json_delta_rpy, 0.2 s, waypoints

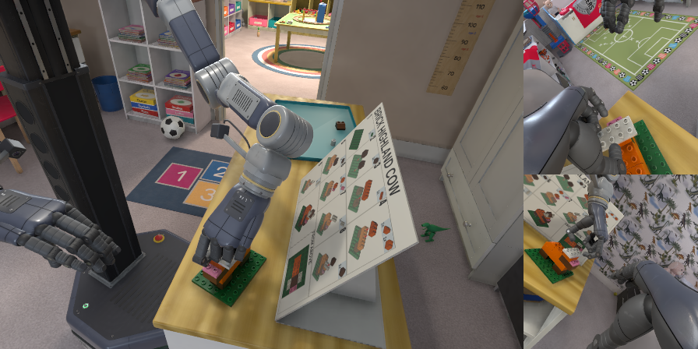R 346 -277 927, 43 8 -90, 85 30 44, 96, tips 15 -12 123, 21 106 124, 4 106 125, -13 107 122, -28 104 102. L 492 -130 881, -18 4 -98, 4 100 3, 27, tips 16 -18 107, 16 -76 107, 6 -44 70, -10 -41 61, -22 -40 56. Base. Camera 700 -406 1311, -35 71 -61, 88 48 6

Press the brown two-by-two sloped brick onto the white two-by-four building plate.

{"right": {"position": {"x": 0.1, "y": 0.6, "z": 0.0}, "rotation": {"roll": 0.1, "pitch": 0.2, "yaw": -0.2}, "index": {"index_x": 0.0, "index_y": -0.1, "index_z": 0.0}, "ring": {"ring_x": 0.0, "ring_y": -0.1, "ring_z": 0.0}}, "left": {"position": {"x": -0.1, "y": -0.1, "z": 6.5}, "rotation": {"roll": 0.3, "pitch": -0.5, "yaw": 0.1}, "thumb": {"thumb_x": -0.3, "thumb_y": -0.4, "thumb_z": -0.6}, "index": {"index_x": 0.1, "index_y": 0.3, "index_z": -0.4}, "middle": {"middle_x": 0.0, "middle_y": 0.0, "middle_z": 3.8}, "ring": {"ring_x": 0.0, "ring_y": 0.6, "ring_z": 4.6}, "little": {"little_x": 0.7, "little_y": 0.7, "little_z": 3.1}}, "base": {"forward": -0.3, "left": 0.9, "turn_left": 0.0}}
